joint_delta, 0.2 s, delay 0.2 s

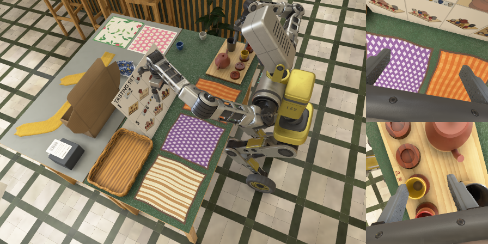R joints 123 92 -98 128 120 -94 -40, 293 -291 124, 5 37 -93, 99 -15 0, 62. L joints 131 29 -122 64 125 -98 27, 520 238 220, 0 0 -100, 0 -100 0, 110. Torso joints 237. Base. Camera 34 868 1186, 29 -44 -85, -91 -40 -10

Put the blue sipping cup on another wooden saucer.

R492399469402459564577500 L500500500499500500500500 B500500500
